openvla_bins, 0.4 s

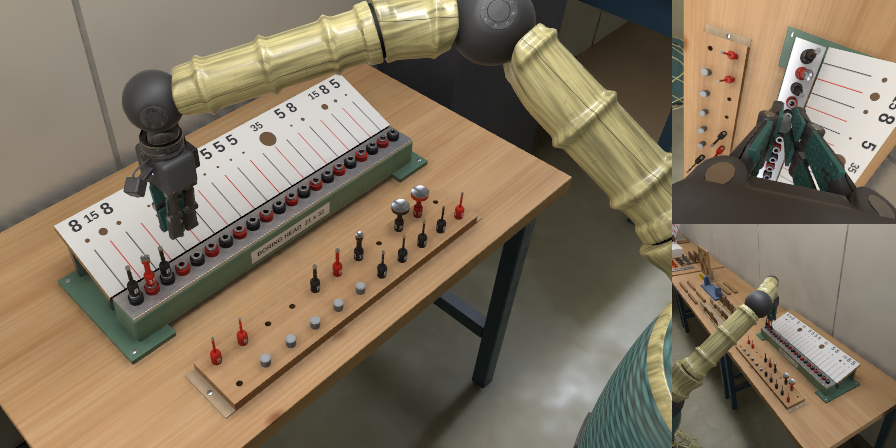R -256 -6 1188, 0 72 69, -70 -50 51, 13. Base. Camera 1043, 0 -71 -70

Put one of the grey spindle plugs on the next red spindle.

120 158 167 128 128 128 1 128 128 128
